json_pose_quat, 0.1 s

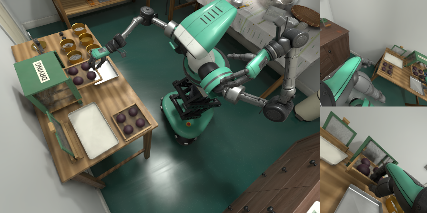R 712 -208 115, 49 5 -87, 86 15 49, 4, tips 16 36 124, 25 55 126, 6 55 126, -10 43 56, -21 39 53. L 244 286 432, 46 -63 -63, -65 -72 24, 96, tips 15 12 123, 21 -106 124, 4 -106 125, -13 -107 122, -28 -104 102. Base. Camera 699 576 891, -27 -43 -86, -91 41 8
{"right": {"position": [0.712, -0.208, 0.115], "rotation": [0.176, 0.626, 0.738, 0.180], "gripper": 0.004, "thumb": [0.016, 0.036, 0.124], "index": [0.025, 0.055, 0.126], "middle": [0.006, 0.055, 0.126], "ring": [-0.010, 0.043, 0.056], "little": [-0.021, 0.039, 0.053]}, "left": {"position": [0.244, 0.286, 0.432], "rotation": [0.252, 0.859, -0.279, 0.347], "gripper": 0.096, "thumb": [0.015, 0.012, 0.123], "index": [0.021, -0.106, 0.124], "middle": [0.004, -0.106, 0.125], "ring": [-0.013, -0.107, 0.122], "little": [-0.028, -0.104, 0.102]}, "base": [0.000, 0.000, 0.000]}

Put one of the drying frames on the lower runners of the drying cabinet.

{"right": {"position": [0.732, -0.205, 0.115], "rotation": [0.179, 0.626, 0.737, 0.183], "gripper": 0.000, "thumb": [0.018, 0.052, 0.118], "index": [0.022, 0.045, 0.122], "middle": [0.005, 0.043, 0.120], "ring": [-0.010, 0.044, 0.056], "little": [-0.020, 0.039, 0.053]}}
